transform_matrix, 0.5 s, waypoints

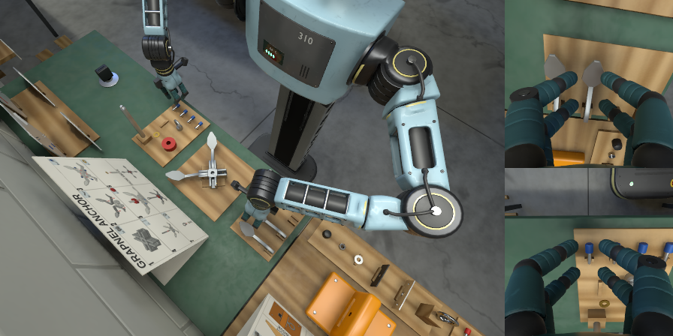R 252 -368 59, 0 0 -100, 2 100 0, 21, tips 19 -19 131, 19 19 131, -19 19 131, -19 -19 131. L 403 152 95, 1 -1 -100, -99 -10 -1, 24, tips 19 20 131, 19 -20 131, -19 -20 131, -19 20 131. Base. Camera 561 230 843, -31 -22 -92, -63 77 3
right matrix: -1.000 0.019 -0.002 0.252 0.019 1.000 0.002 -0.368 0.002 0.002 -1.000 0.059; gripper: 0.021; thumb: 0.019 -0.019 0.131; index: 0.019 0.019 0.131; middle: -0.019 0.019 0.131; ring: -0.019 -0.019 0.131
left matrix: 0.103 -0.995 0.008 0.403 -0.995 -0.103 -0.007 0.152 0.008 -0.008 -1.000 0.095; gripper: 0.024; thumb: 0.019 0.020 0.131; index: 0.019 -0.020 0.131; middle: -0.019 -0.020 0.131; ring: -0.019 0.020 0.131
base: 0.000 0.000 0.000

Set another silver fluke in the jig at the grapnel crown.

right matrix: -1.000 0.019 -0.002 0.252 0.019 1.000 0.000 -0.368 0.002 0.000 -1.000 0.059
left matrix: -0.021 -1.000 -0.001 0.396 -1.000 0.021 -0.004 0.203 0.004 0.000 -1.000 0.066; thumb: 0.019 0.021 0.131; index: 0.019 -0.021 0.131; middle: -0.019 -0.021 0.131; ring: -0.019 0.021 0.131
